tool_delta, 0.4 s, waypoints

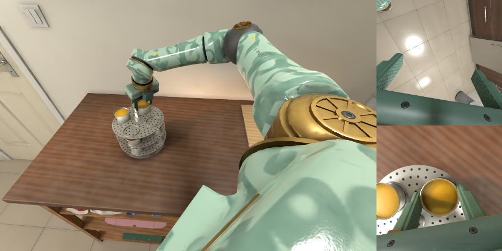R -182 444 549, -22 94 25, 75 -1 66, 54. L -373 281 -64, -13 86 -50, -56 -48 -68, 110. Base. Head -53 46. Camera 609, 0 72 70, 100 0 0

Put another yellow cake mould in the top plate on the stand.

R500500500500500500512 L500500500
